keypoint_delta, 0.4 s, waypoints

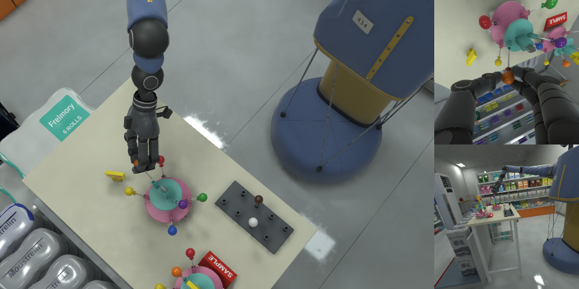R -205 1183 368, -18 80 -57, 55 -40 -73, 14, tips 0 -19 176, 15 18 178, -15 17 178. Base. Camera 2260, 1 94 33, 100 -1 0

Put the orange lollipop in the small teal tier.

R511514493499491490484503510t500521491i500483493m500484494 B500500500
